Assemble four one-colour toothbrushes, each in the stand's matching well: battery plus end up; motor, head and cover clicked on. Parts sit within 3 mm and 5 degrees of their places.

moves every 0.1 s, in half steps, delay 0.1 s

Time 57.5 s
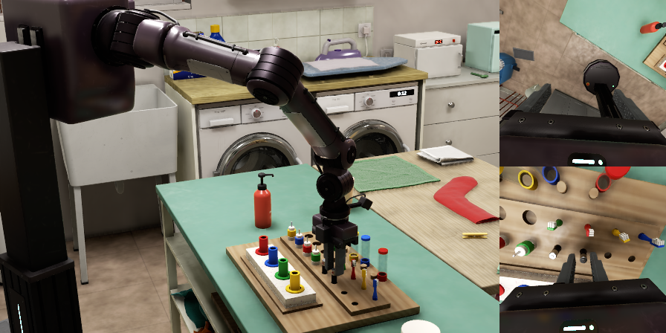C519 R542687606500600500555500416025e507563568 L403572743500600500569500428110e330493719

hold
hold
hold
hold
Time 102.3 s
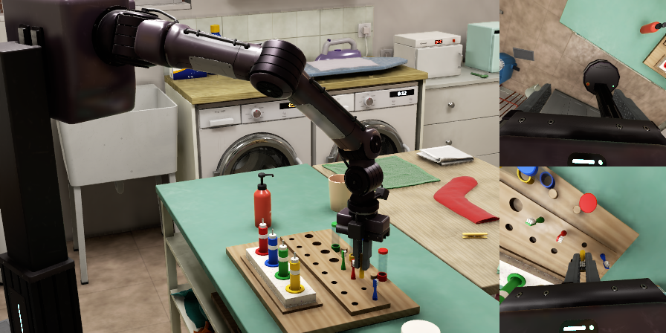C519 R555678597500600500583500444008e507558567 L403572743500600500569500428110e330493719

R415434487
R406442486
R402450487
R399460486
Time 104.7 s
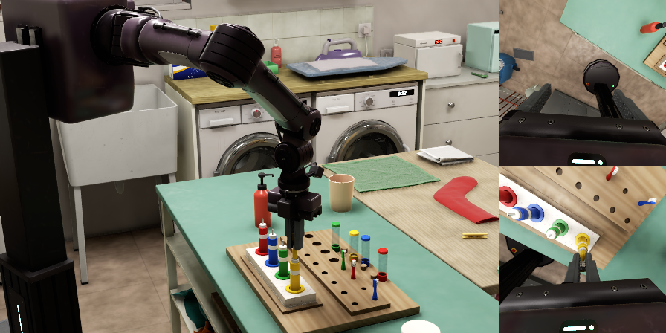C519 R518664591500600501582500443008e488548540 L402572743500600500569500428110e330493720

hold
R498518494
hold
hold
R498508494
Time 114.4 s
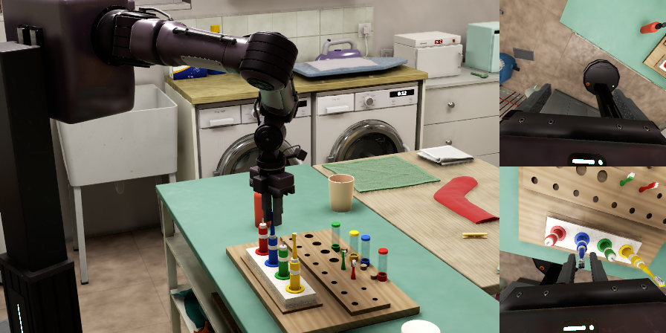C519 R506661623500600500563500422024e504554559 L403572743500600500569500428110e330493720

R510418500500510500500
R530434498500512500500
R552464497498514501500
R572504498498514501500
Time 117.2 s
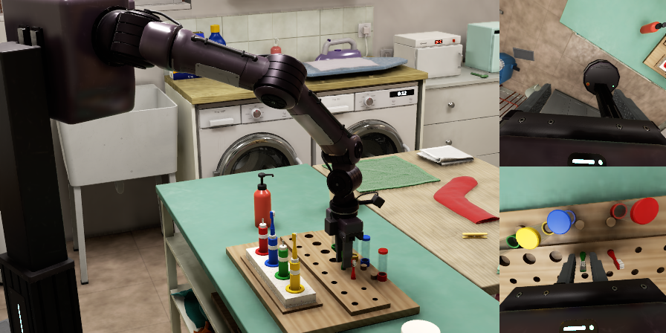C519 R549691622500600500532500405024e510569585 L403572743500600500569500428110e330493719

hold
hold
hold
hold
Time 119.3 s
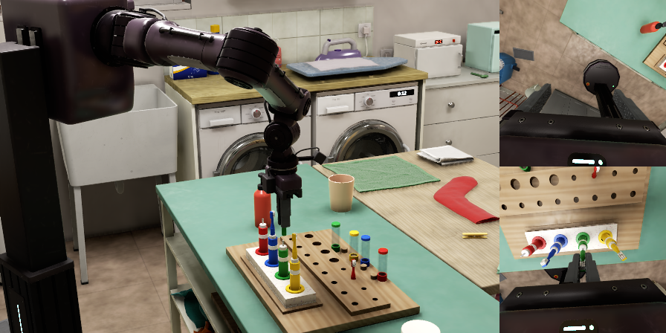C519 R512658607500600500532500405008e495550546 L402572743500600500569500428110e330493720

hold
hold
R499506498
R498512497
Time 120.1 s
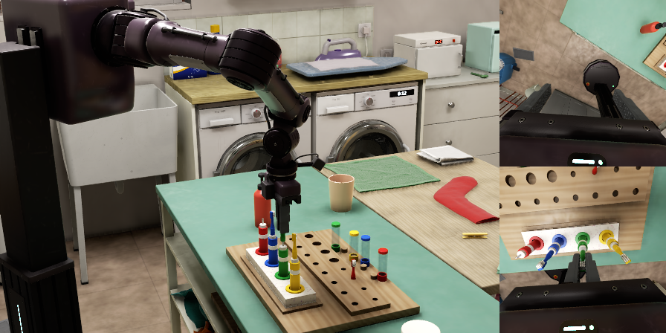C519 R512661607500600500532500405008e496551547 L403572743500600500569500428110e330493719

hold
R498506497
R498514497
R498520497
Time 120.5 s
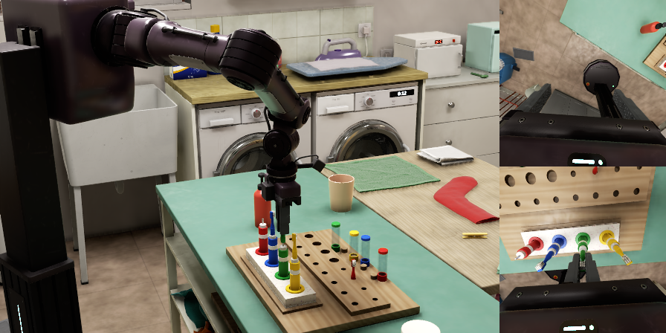C519 R512662607500600500532500405008e496551547 L403572743500600500569500428110e330493719

R498522497
R497520495
R498520494
hold
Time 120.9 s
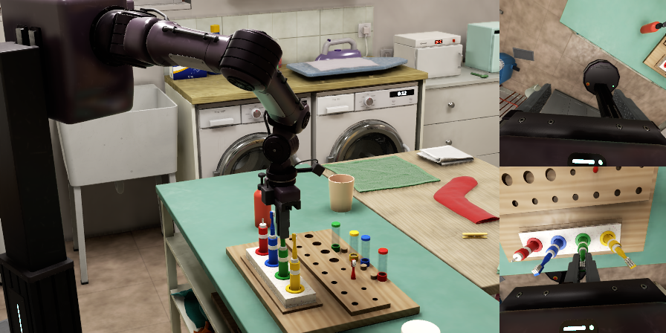C519 R512664607500600500532500405008e497552548 L402572743500600500569500428110e330493720

hold
hold
R498508494
R498500494500500500516
hold
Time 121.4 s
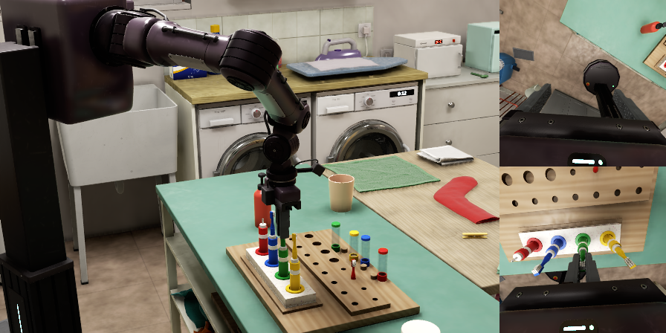C519 R512664607500600500532500405008e496552548 L402572743500600500569500428110e331493720

R498500497
R496498498
R497494500
R497478500
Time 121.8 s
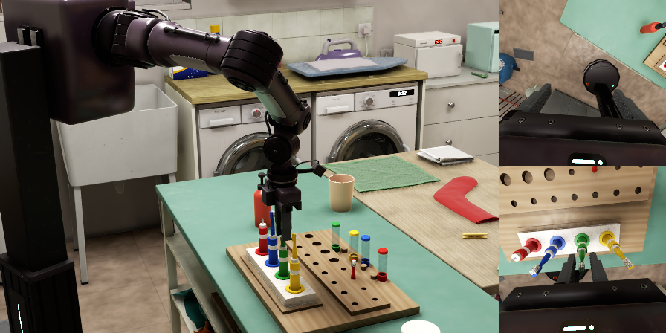C519 R512664607500600500532500405024e496552548 L403572743500600500569500428110e330493719

R500458500
R513446501500498500500
R530446501500496500500
R557474504500494500500
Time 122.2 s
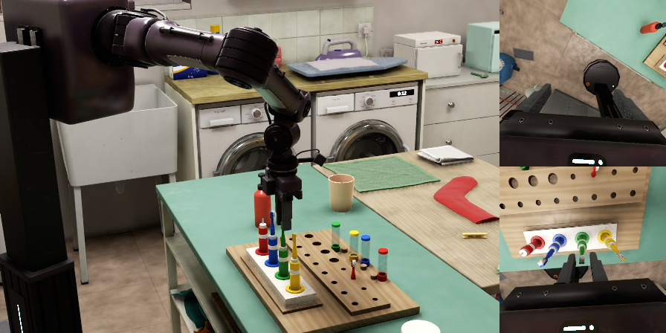C519 R513656607500600500533500406024e494550545 L403572743500600500569500428110e330493719

R578506506500494500500
R583530507500494500500e540512545
R582544505e540512553
R580552505499496498500e539516558
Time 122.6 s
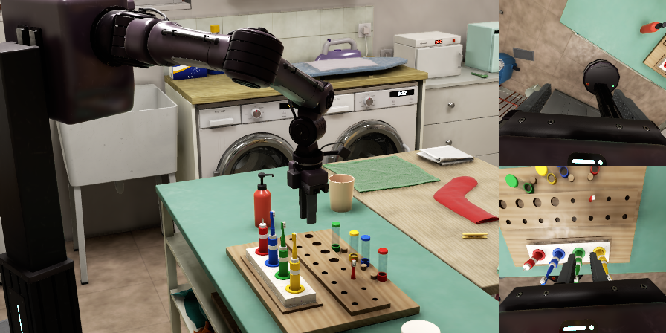C519 R529656608500600500537500407024e498551551 L403572743500600500569500428110e330493720

R573558502499494498500
R568560503500494500500
R561560503502496499500
R544552503500496497500
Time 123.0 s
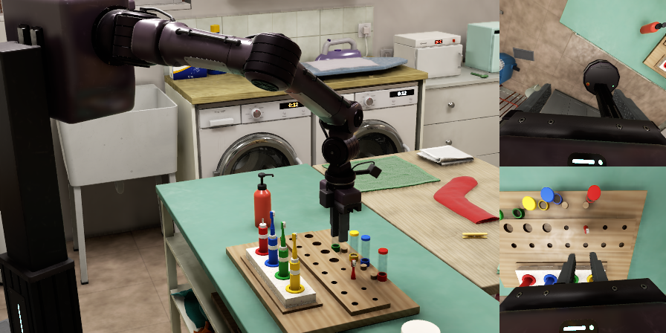C519 R545668609499600500540500408024e506556564 L403572743500600500569500428110e330493720

R524538500499496498500
R510520500
hold
hold
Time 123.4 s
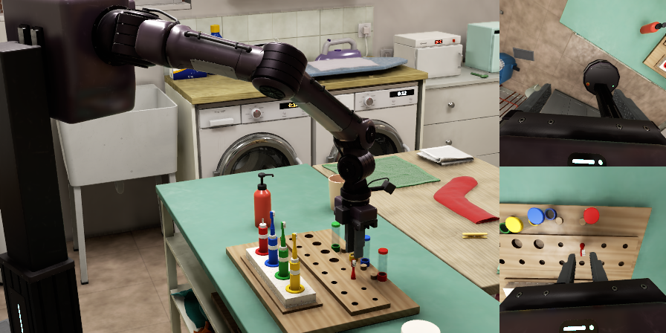C519 R554679610499600500543500410024e509561573 L403572743500600500569500428110e330493720

hold
hold
hold
R497512500
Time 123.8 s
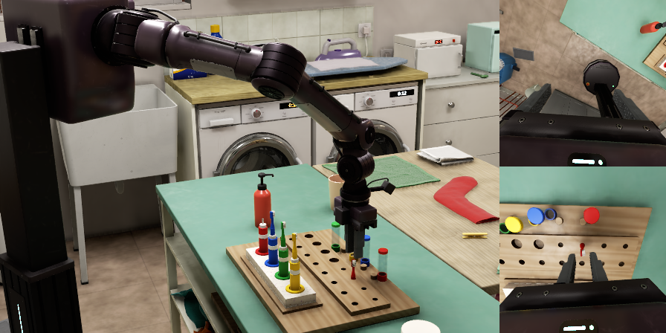C519 R554679610500600500543500410024e509561573 L403572743500600500569500428110e330493720

R497526500
R496544498
R497554500
R497540500
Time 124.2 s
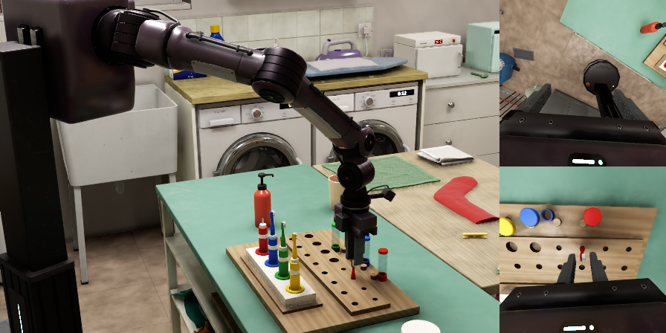C519 R554685610500600500543500410024e509565576 L403572743500600500569500428110e330493720

R497520500
hold
R496500498
R497498500502500499476
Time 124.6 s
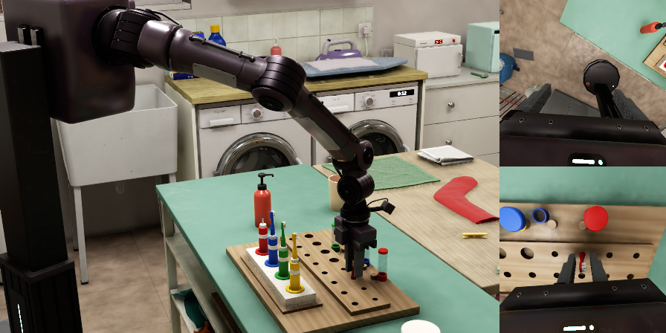C519 R554691610500600500543500410024e509569579 L403572743500600500569500428110e330493720

hold
hold
hold
hold
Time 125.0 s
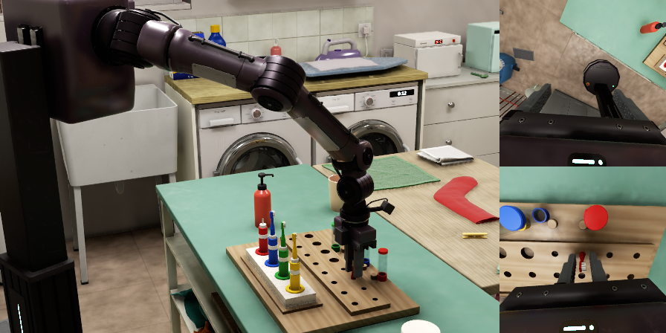C519 R554691609500600501543500410023e509569579 L403572743500600500569500428110e330493720

hold
R497494500
R497476500e505482497
R496454501
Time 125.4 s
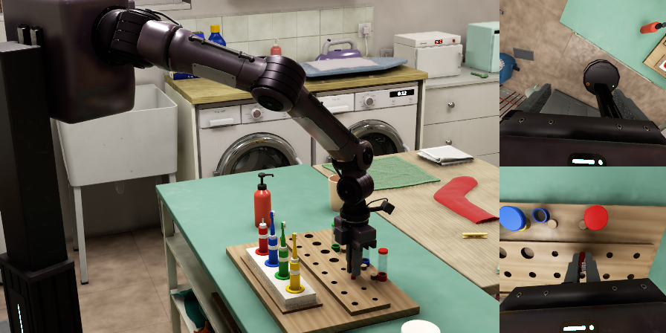C519 R554691610500600500543500410009e509568579 L403572743500600500569500428110e330493720

R486440505
R474434511
R451438528
R429448541
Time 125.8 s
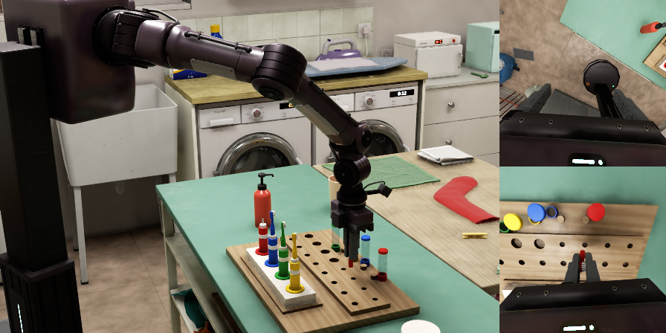C519 R551679611500600501543500410009e509561571 L403572743500600500569500428110e330493719

R418456547
R416460548
R417460549e502486499
R416462548
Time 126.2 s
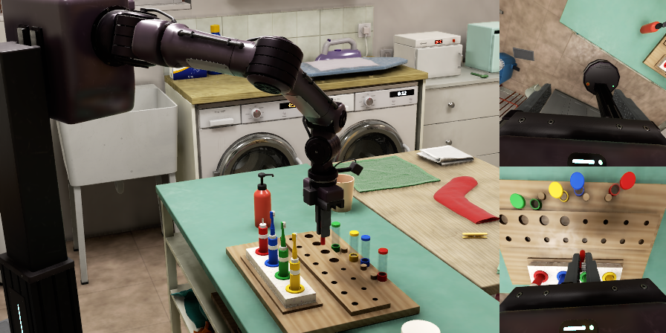C519 R534669621501600500543500410009e507557565 L403572743500600500569500428110e330493719

R413464547
R413466547
R416468548
R418474547
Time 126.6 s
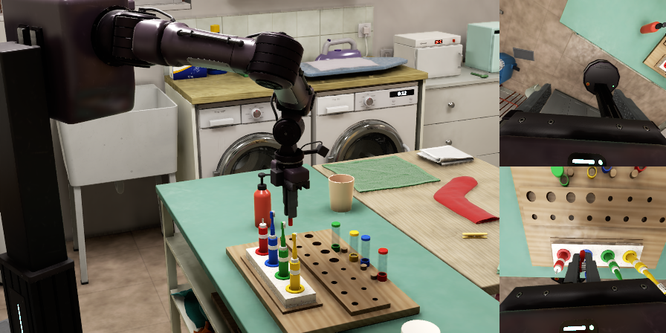C519 R515660631500600500543500410009e507555566 L403572743500600500569500428110e330493719

R437488535
R459500522
R480502510
hold
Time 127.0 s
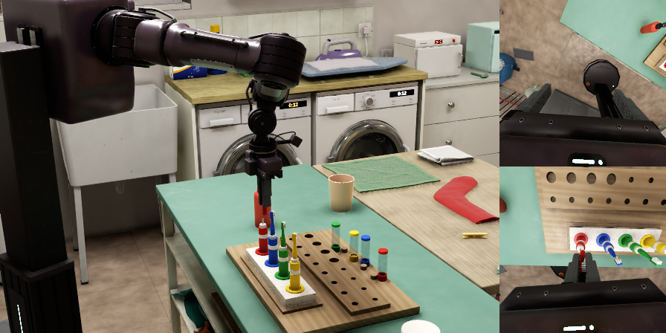C519 R501657639500600500543500410009e510557572 L402572743500600500569500428110e330493719

hold
hold
hold
hold
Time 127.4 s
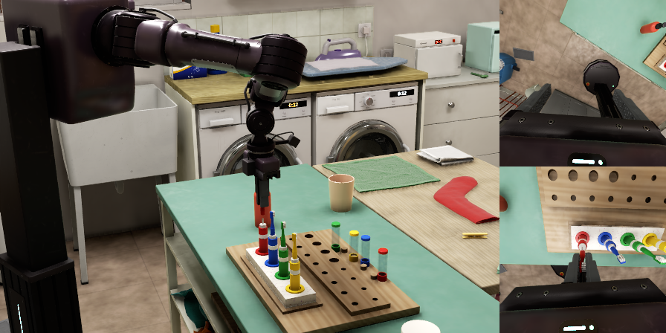C519 R501658639500600500543500410009e510557573 L403572743500600500569500428110e330493719

R497506500
R497512500
R500516500
R500514500e503500515
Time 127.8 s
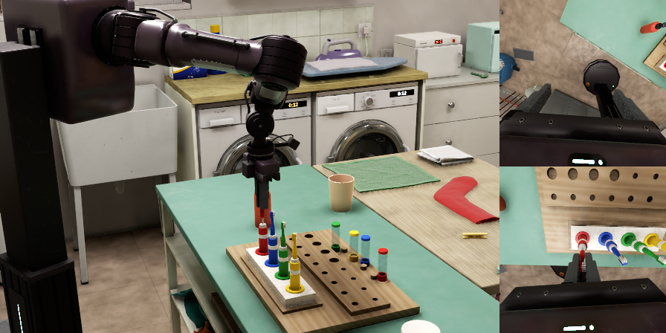C519 R501660639500600500543500410009e510558573 L403572743500600500569500428110e330493719

R499508498
R499502498
hold
hold
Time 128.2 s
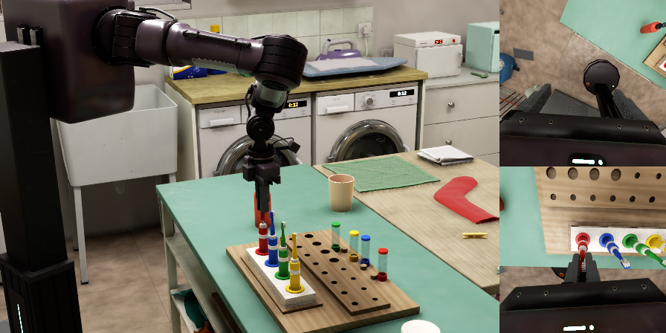C519 R501661640500600500543500410009e510558574 L403572743500600500569500428110e330493720

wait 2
R499506498
R499514498
R498520497
R499520496
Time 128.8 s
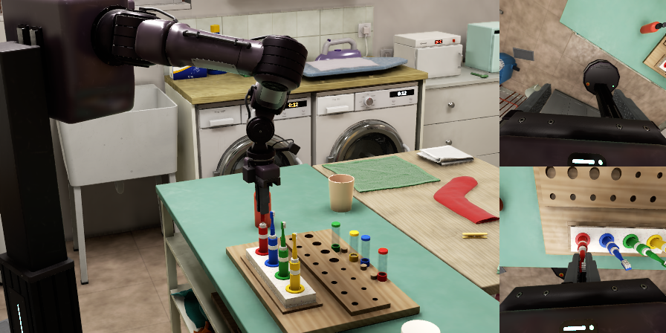C519 R501663640500600500543500410009e510558575 L403572743500600500569500428110e330493720

R498518494
R498516494
R498518494
hold
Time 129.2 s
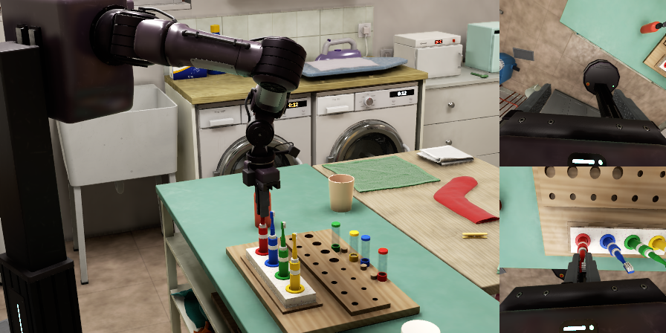C519 R501664640500600501543501410009e510559575 L402572743500600500569500428110e330493720

hold
R500508493
R500500493497500500515
R498500494
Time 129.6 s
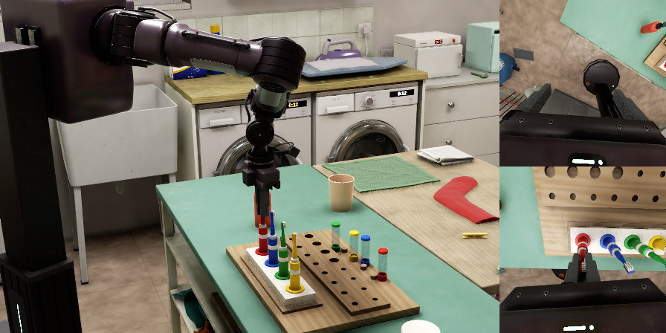C519 R501664640500600501543501410009e510559575 L402572743500600500569500428110e330493720

hold
hold
R496494498500500500512
R497478500500498500500
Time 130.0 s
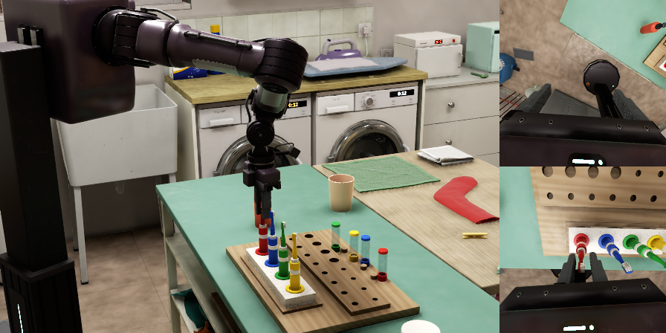C519 R501664639500600500543500410024e510559575 L403572743500600500569500428110e330493719

R504464502
R525466507500498500500
R547476513500496500500
R568494520500494500500
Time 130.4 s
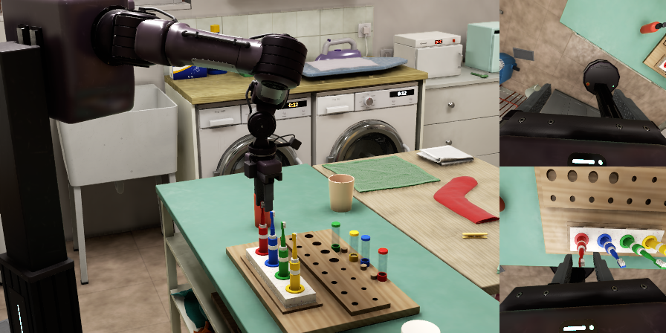C519 R503658640500600500544500410036e510557574 L402572743500600500569500428110e330493720

R583510524500494500500
R587520526500494500500e511502543
R585524526500494500500e510506549
R585528526502494499500e508512553
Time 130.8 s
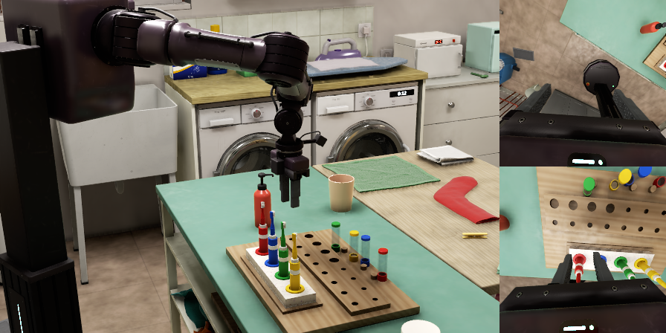C519 R521660645500600500548500412036e512557580 L403572743500600500569500428110e330493720

R582532522502494499500e508514563
R581534523
R575536523500496497500
R553536516499494498500
